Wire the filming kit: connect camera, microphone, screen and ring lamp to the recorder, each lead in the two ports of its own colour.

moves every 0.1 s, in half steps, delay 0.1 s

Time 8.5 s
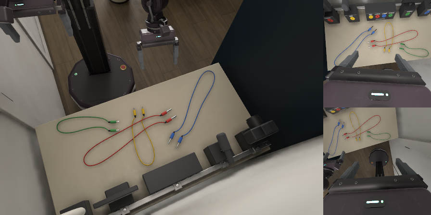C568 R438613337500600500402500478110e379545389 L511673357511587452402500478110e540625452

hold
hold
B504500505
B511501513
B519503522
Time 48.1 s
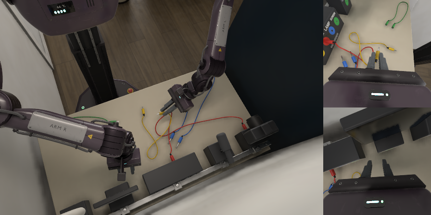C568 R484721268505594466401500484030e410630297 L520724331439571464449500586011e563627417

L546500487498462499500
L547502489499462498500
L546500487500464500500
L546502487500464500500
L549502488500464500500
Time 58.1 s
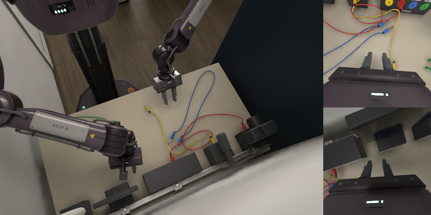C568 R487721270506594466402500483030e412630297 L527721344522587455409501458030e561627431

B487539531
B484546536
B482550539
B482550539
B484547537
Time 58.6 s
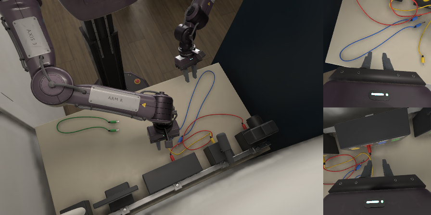C568 R527721301511594467405499468030e448630316 L556721380527587458417500445030e576627471

B486543534
B488536529
B491527522
B494516513
hold
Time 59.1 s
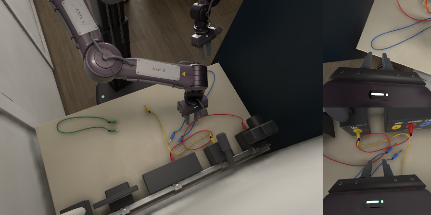C568 R550721323514594468409499459030e468630330 L571721404531587461422500437030e582627495

hold
hold
hold
hold
hold
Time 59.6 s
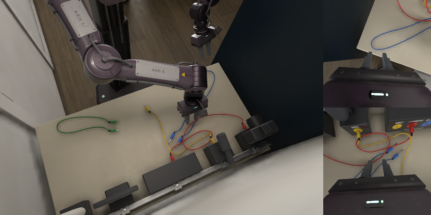C568 R549721322514594469409500459030e470630331 L570721403532587461422500437030e582627497

hold
hold
hold
hold
R494498502500492500500
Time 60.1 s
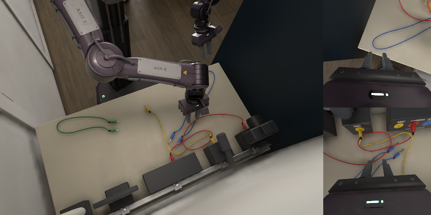C568 R550721323514594468409500459030e470630331 L570721405532587461422500437030e582627498

R493498506500484500500
R488500508499478498500
R483500507498472499500 L497500503
R481500507498466499500
R483500507499464498500
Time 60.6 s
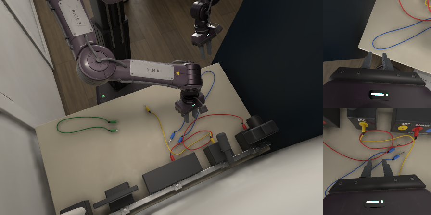C568 R547721324520593471419500442030e465629328 L571721405532587461422500437030e582627498

R483502507499464498500
R484500509499464498500e472482483
R482500509499464498500
R481500507499464498500
R479502508499464498500
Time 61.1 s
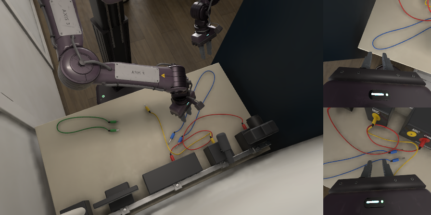C568 R543722326531593479444500417030e456626323 L571721405532587461422500437030e582627498

R482502509499464496500
R482502509499464496500
R482500509499464498500e481484491
R480500510499464498500e485482492
R480500510499464498500
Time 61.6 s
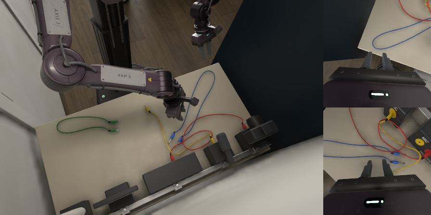C568 R539722329538592491476500403030e448622320 L570721405532587461422500437030e582627498

R480500510499464498500
R480500510501464498500
R480502510501464498500
R480502510499464498500
R480500512499464498500
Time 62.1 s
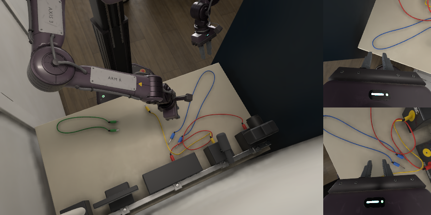C568 R534723331541591505511500401030e443619318 L570721405532587461422500437030e582627498

R480500510501464498500
R480500510501464498500e503486497
R478502510501464498500
R480500510501464498500
R478502510499464498500
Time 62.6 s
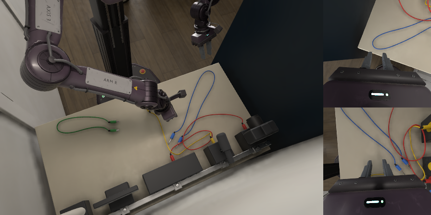C568 R528724334538590520545500411030e441616317 L570721405532587461422500437030e582627498

R478500510500464500500
R478500510502464499500
R478502510501464498500
R477502508501464498500
R476500509502464499500
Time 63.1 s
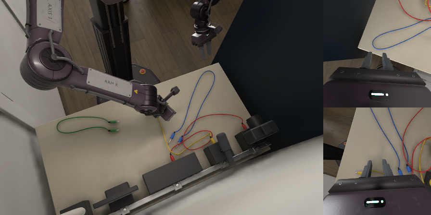C568 R523724337531589532573500432030e442614317 L571721405532587461422500437030e582627498

R476500511502464499500
R478500510502464499500e518502503
R477500508502464499500e520498505
R476502509502464499500e524500504
R476502509502464499500e520506505
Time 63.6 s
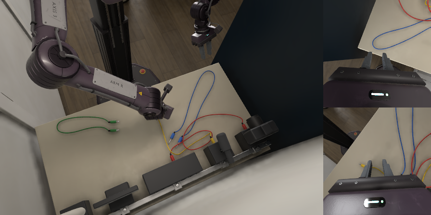C568 R516725339516588544594500465030e448612317 L570721405532587461422500437030e582627498

R475502507502464499500
R477500506502464499500e527502507
R475500507500464500500e525502508
R476502509502464499500e529502508
R475502507502464499500e527502509
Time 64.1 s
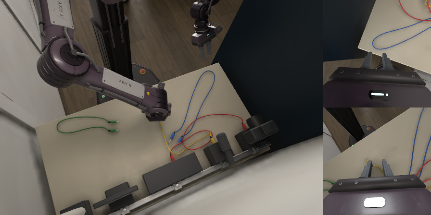C568 R511725341502588548600500496030e452612318 L571721405532587461422500437030e582627498

R475500507502464499500e527508507
R475500507502464501500e526510511
R475502507502464501500e530508512
R478504504500464500500e530510512
R480508503500464500500e533514514
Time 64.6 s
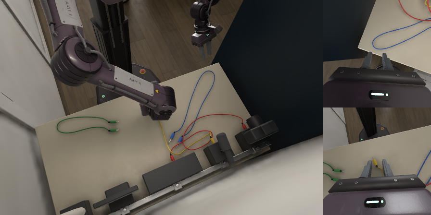C568 R504726342485587547595500531030e458614321 L571721405532587461422500437030e582627498

R485514504500466500500e538518516
R488518501500468500500e541520520
R494518500500474500500e535518521
R494514500500482500500e525516516
R494506500e510510507
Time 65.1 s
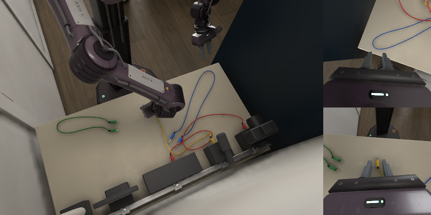C568 R502730343472587541582500557030e467618325 L571721405532587461422500437030e582627498

R496502499500498500500
hold
hold
hold
R498516501
R500534500
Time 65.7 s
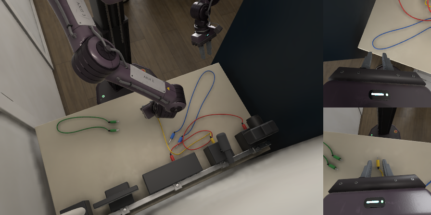C568 R502731343471586541581500559030e468619326 L571721405532587461422500437030e582627498

R500540500
R500536500e512540521
R498530501
R496520501
R496508499498500499500
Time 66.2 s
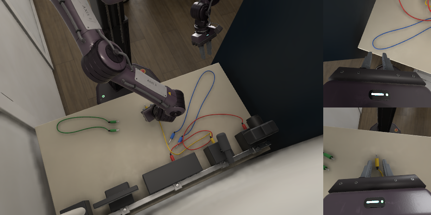C568 R502741342470586541581500559030e471628330 L571721405532587461422500437030e582627498

R496502501
hold
R498498501500500500470
hold
hold
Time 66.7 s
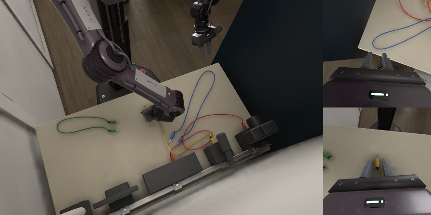C568 R502742342471587540581500559030e471628331 L571721405532587461422500437030e582627498

R496500501
L496498501
hold
hold
hold
R496480501500504500500
